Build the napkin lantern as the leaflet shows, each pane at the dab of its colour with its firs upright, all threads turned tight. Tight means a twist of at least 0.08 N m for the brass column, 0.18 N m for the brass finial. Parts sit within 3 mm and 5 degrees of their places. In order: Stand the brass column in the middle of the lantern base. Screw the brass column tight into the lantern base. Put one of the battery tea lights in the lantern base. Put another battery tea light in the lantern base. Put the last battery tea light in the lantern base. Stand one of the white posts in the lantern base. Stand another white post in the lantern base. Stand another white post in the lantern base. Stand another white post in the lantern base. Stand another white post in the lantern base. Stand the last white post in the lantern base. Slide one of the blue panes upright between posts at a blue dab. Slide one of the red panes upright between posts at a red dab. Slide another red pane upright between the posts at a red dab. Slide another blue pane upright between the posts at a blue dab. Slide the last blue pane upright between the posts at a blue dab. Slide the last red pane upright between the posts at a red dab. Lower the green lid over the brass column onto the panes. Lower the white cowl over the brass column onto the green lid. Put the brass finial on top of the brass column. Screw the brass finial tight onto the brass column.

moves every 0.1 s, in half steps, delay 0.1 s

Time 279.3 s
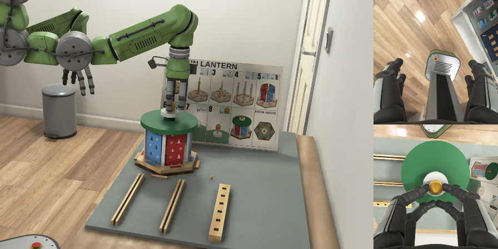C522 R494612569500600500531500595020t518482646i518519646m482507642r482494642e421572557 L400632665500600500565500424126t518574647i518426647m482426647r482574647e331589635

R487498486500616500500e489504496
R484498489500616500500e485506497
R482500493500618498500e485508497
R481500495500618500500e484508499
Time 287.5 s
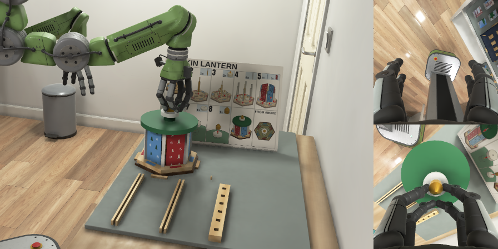C522 R492612566500600500583500556020t518483647i518519646m482507642r482493642e420573557 L400632665500600500565500424126t518574647i518426647m482426647r482574647e331589635

R483500495500610500500e485506497
R481498497500610500500e487510498 Le500498500
R482498501500610500500e486508501
R485500505500600500500e490510500 Le500496500
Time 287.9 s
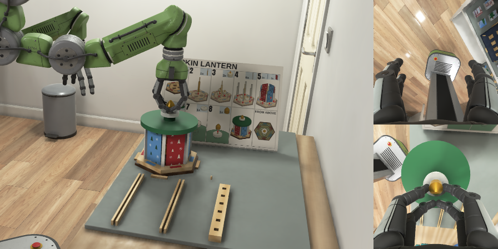C522 R489612566500600500598500478020t518482647i518519646m482507642r482493642e417575556 L400632665500600500565500424126t518574647i518426647m482426647r482574647e331589635

R487498504500588500500
R491498504500568500500
R492500503500546500500
R496500503500524498500
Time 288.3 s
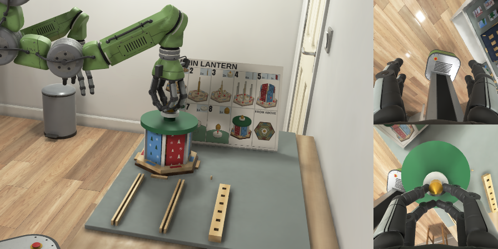C522 R487612567500600500576500435020t518482647i518519646m482507642r482493642e416577556 L400632665500600500565500424126t518574647i518426647m482426647r482574647e331588635

hold
R498498498500502500500
hold
hold
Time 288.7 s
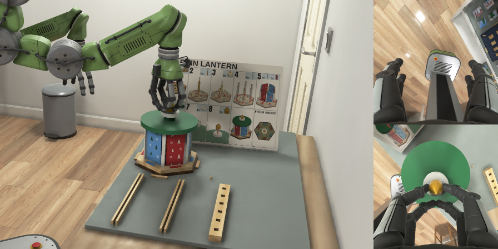C522 R487612567500600500571500429020t518482647i518519646m482507642r482493642e416578556 L400632665500600500565500424126t518574647i518426647m482426647r482574647e331588635

Rt501510496i499487496m500497499r500503499
R498496498t500503499i500496499m500499500r500501500
Rt500499500i500501500m500501500r500499500
R500496500500496500500t500499500i500501500m500501500r500499500
R502498498500478500500t500499500i500502500m500502500r500498500
R503498495500454500500t500498500i500502500m500503500r500497500
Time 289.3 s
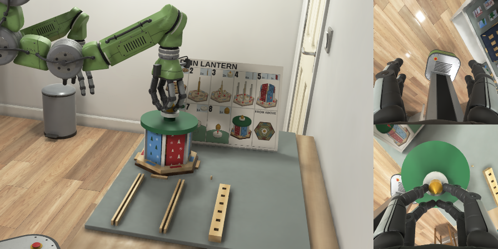C522 R487612567500600500573500432024t518480647i518521647m482508643r482492643e416577556 L400632665500600500565500424126t518574647i518426647m482426647r482574647e331588635

R507498495500426500500t500495500i500505500m500509501r500491501
R511498494500406500500t500491500i500509500m500515503r500485503
R513500496500396500500t500493499i500506500m500515503r500485503e508476499
R516498499500392498500i500503500m500512503r500488503e506472501 Le502508502
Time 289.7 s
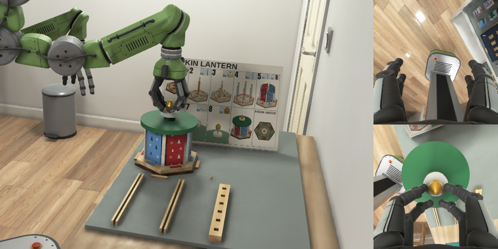C522 R489612566500600500599500484037t518473647i518527647m482518645r482482644e417573556 L400632665500600500565500424126t518574647i518426647m482426647r482574647e331588635

R515498503500390498500e511482502
R513498506500392500500r500496501e513494504
R512498510500392500500t500501500m500502500e513496504
R508500513500392500500e511496504
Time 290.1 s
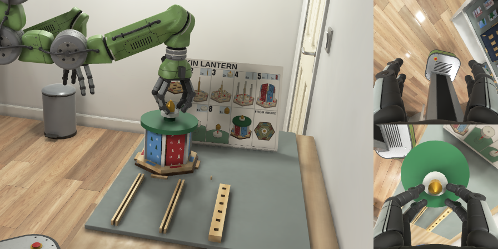C522 R493612566500600500579500561041t518471646i518528647m482527647r482473647e420570557 L400632665500600500565500424126t518574647i518426647m482426647r482574647e331589635

R506498513500390500500e507494505
R505496515500390500500e505496505
R499498516500392500500e503500506
R497500517500392500500e499496506 Le500502500
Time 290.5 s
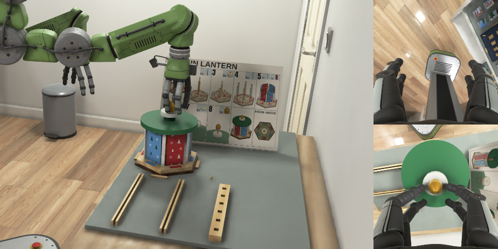C522 R495612570500600500510500600040t518472646i518528647m482528647r482472647e421570558 L400632665500600500565500424126t518574647i518426647m482426647r482574647e331589635

R493498516500390500500e497498505
R490498514500390500500e495504505
R488498512500390500500e492506503
R486498511500392500500e490506502
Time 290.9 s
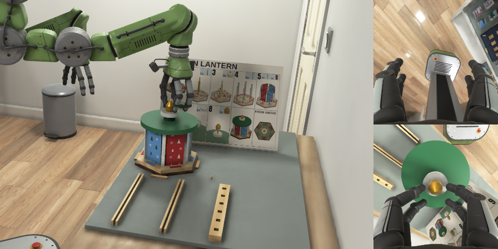C522 R494612573500600500434500575040t518472646i518528647m482528647r482472647e420570559 L400632665500600500565500424126t518574647i518426647m482426647r482574647e331590635

R483498507500392500500e488506500
R483498505500390500500e488506500
R482498501500390500500e487506498
R481500497500390500500e487506498
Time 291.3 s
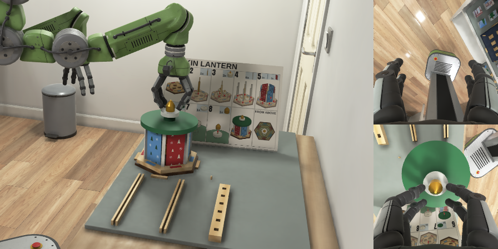C522 R490612574500600500400500503040t518472646i518528647m482528647r482472647e417571559 L400632665500600500565500424126t518574647i518426647m482426647r482574647e331590635

R481500495500390500500e485506497
R482498491500390500500e487504496
R486498488500392500500e491504496
R489498486500394500500e493506495
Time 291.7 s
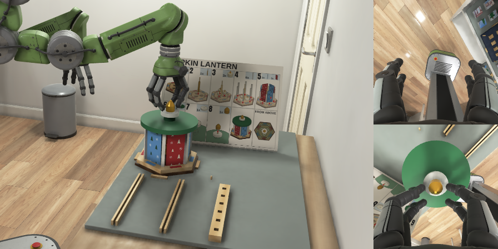C522 R487612573500600500429500429040t518472646i518528647m482528647r482472647e414572558 L400632665500600500565500424126t518574647i518426647m482426647r482574647e331590635

R491498485500400500500e495502497
R494500487498412500500e495500497
R496500491500432500500e498496498
R497500492500454500500e500498498
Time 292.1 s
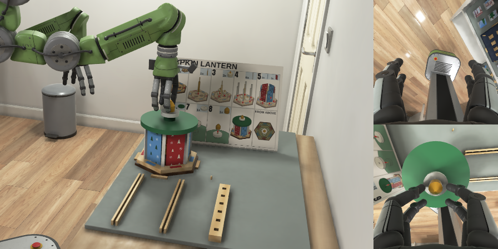C522 R486612571500600500485500401040t518472646i518528647m482528647r482472647e413573557 L400632665500600500565500424126t518574647i518426647m482426647r482574647e332590635

R497498496500476500500e500500500
hold
hold
hold
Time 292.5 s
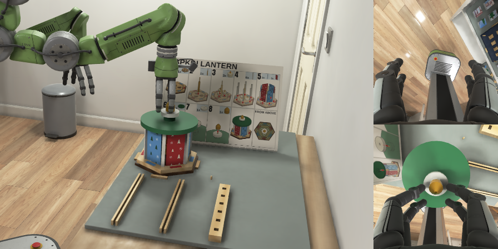C522 R486612570500600500507500400040t518472646i518528647m482528647r482472647e413572557 L400632665500600500565500424126t518574647i518426647m482426647r482574647e332590635

R498500498t500505500i500494500m500495500r500506500
R498502498t500510500i500489500m500489500r500511500
Rt500511500i500488500m500488500r500512500
Rr500508500
Rt500505498i500491497m500493497r500508497
